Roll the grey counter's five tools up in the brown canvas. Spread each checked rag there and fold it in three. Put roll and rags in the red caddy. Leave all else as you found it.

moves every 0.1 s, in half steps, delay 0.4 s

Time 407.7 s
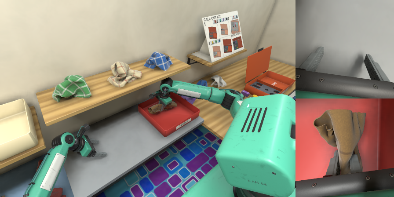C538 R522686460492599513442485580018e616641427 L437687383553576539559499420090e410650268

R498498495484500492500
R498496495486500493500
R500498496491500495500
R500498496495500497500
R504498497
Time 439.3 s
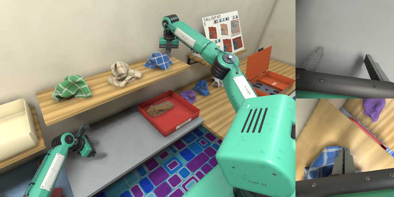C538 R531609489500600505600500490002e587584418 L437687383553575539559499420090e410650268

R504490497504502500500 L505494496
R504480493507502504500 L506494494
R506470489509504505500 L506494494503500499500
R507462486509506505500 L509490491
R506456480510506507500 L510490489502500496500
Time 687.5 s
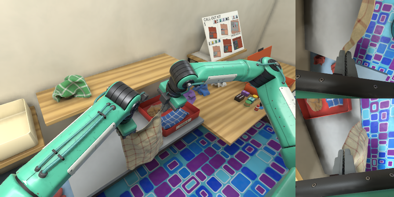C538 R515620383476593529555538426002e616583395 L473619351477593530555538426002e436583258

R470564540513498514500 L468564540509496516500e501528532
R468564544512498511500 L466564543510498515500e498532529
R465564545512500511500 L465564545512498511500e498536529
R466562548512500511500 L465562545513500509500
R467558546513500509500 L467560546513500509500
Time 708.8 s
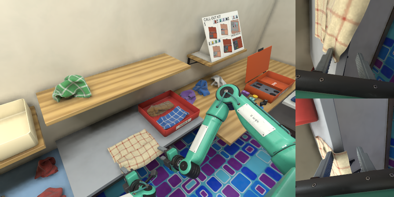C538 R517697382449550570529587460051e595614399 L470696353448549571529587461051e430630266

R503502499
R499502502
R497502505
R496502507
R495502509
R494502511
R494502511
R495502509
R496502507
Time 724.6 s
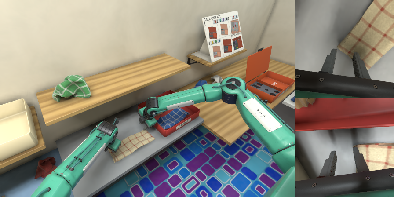C538 R491686420472593524557536426036e594603398 L450682379485595528588525461036e434612275

R505496487507472488500 L505496496497476496504
R505496487507472488500 L504498497498478495500e509494514
R504496488506472489500 L505498498498478495500
R506496489506472489500 L508498497500478496500
R507496488507472488500 L510500498499478493500
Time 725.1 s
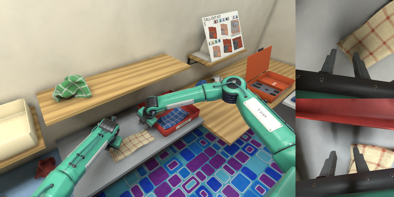C538 R492684418475594522574533441036e594603397 L451682379484596524595521479037e435612276

R505496487507472488500 L507502499499476493500
R504496488507472488500 L507502499498476495500
R504496488506472489500 L508500497498478495500
R505496487504472488504e491496495 L509500500499478493500
R505498487503470490500 L509500500499478493500
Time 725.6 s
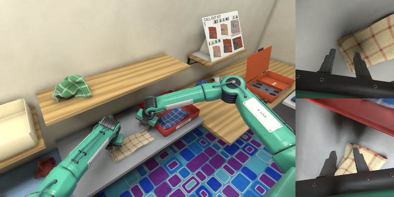C538 R493684415480596522590527466036e593602397 L452682379485597520599515500040e436611279

R501500489503470490500 L510500498498478495500
R501502489500470491500 L509500500498478495500
R502500488498470490500 L507500499501478494500
R502500488498470490500 L507500499501478494500
R502502488499470493500 L510500498498478495500
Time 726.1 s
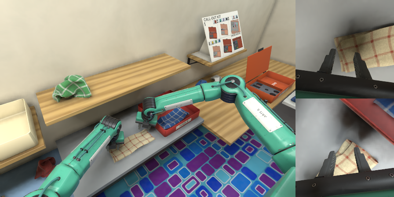C538 R494683412484596521598518494040e592601396 L454683379487598515597509522040e437612281

R501504489499470493500 L509502500498478495500
R503502490497470492500 L509502500498478495500
R501500489497470492500 L507502499498480495500
R501500489500472491500 L507502499498482495500e506504510
R501502489500472491500 L510502498500484496500
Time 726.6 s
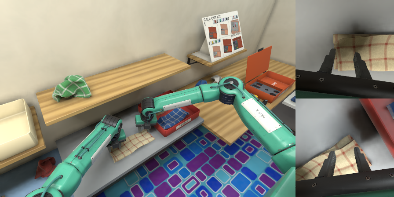C538 R494684409487598515596509525040e590603396 L456683379490599512590504544040e438613283

R503502490499472493500 L508502497500490496500
R503504490499476493500 L507504499499494497500
R501506489498482495500 L505506498
R502508492497490496500 L505506498498500499500
R504508493499496497500 L505504498
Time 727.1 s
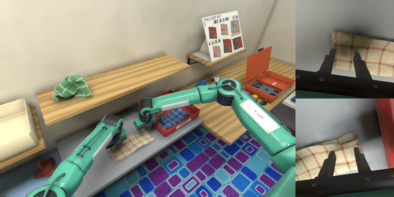C538 R494685407491599511587503549040e589605396 L458684379493599510582500557040e439614284

R503506495 L505504498
R502506496
R502504496 L503500499
R502502496498500499500
hold
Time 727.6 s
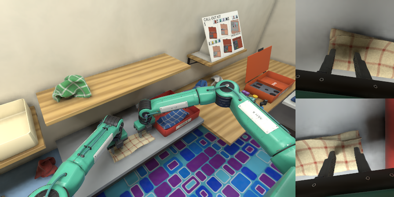C538 R494687405494599509581500559040e587607396 L459686379494599509581500559040e439615285

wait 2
L501500498
R501500498 L501502498
R501504498 L501504498
R503504499 L501504498
R503504499 L501504498
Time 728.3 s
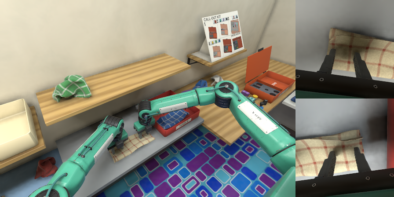C538 R494689404494600508581500559040e587607396 L459687379494599509581500559040e440615285

R503504499 L504504497
R501504498 L504504497
R501502498 L501502498
R501502498 L501502498
L501500498
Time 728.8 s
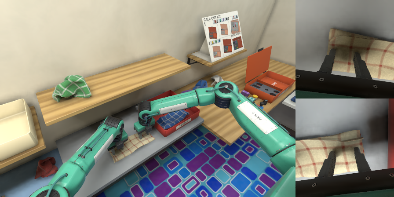C538 R494690404494600508581500559040e587608396 L459688379494599509581500559040e439616285

hold
hold
R502500501 L501500498
R502502501 L500502500
R501504498 L500506500
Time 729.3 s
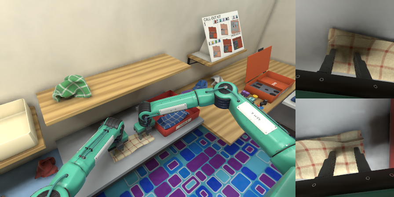C538 R494691404494600508581500559040e586609396 L459689379494599509581500559040e439617285

R501504498 L501508498
L501508498
R500506500
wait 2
L502508501
R501508498
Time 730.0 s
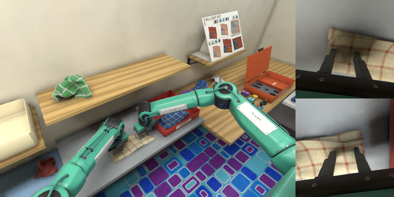C538 R494691404494599508581500559040e586609396 L459690379494599509581500559040e440617286

R499506497499500502495 L504506502501500498495
R497506496 L505506503
R496506495500500500495 L507508504501500498490
R494506494 L510506503
R495506493499498502494 L510506503500500500495
R497506494 L510506503
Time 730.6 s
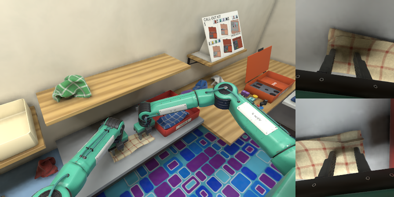C538 R494691404494599508581500559035e586609396 L459690379494599508581500559040e440617286

R497506494499500502495 L507506504501500498494
R495506493 L507506504
R495506493500500500494 L508506502501500498495
R495506493 L508506502
R497506494499500502492 L508506502501500498492
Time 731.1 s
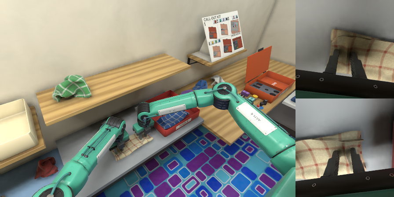C538 R492691404494599508581500559025e585609395 L461690380493599508581501559026e441617287

R498506495499500502492 L508506502501500498492
R500508496
R500506496500500500495 L504508500500502500495
hold
L503506499
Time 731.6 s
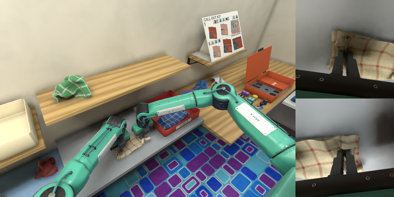C538 R491691403494599509581500559005e584609395 L462690381494599508580500559007e441618288

R501508498
L501508498
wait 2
R501506498 L501506498
hold
R504504500500500500512 L497506496500500500512
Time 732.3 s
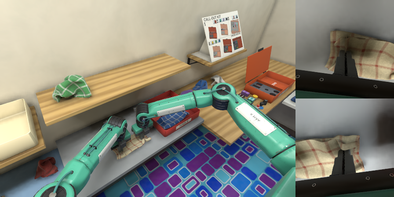C538 R491691402494599509581500559002e583609394 L462690382494599508581500559002e441618288

R508504502 L494504494
R511504506500500500516 L491504491500500500507
R510504503 L493504492
R508504502500500500506 L495504493500500500506
R508504502 L497504494
R509504505498500499506 L496504495500500500506
R509504505 L494504494
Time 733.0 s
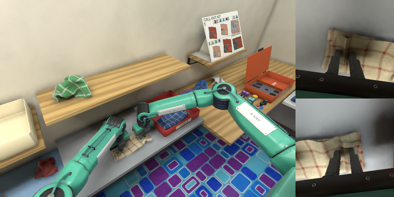C538 R492691403494599509581500559020e584609395 L461690381494599508581500559020e441618287

R508502502500500500507 L496504495500500500507
hold
R502504501 L499506497
hold
R503504499
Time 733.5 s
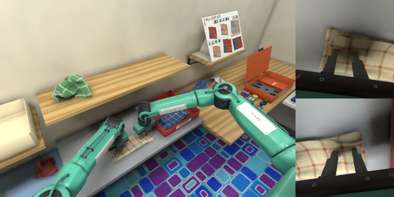C538 R494691404494599508581500559038e586609396 L459690380494599508581500559038e440618286

hold
hold
hold
hold
L499504497
hold
hold
R503502499
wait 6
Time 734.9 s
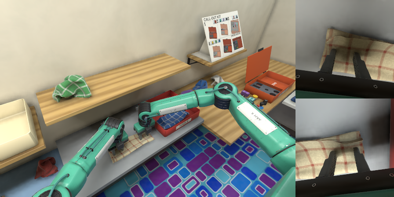C538 R494691404494599508581500559038e586609396 L459690379494599508581500559038e440618286

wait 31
R503504499500500500503 L499504497500500500503
R502506501500500500503
hold
R504504500500500500497
L501504498
R503504499500500500503
hold
hold
hold
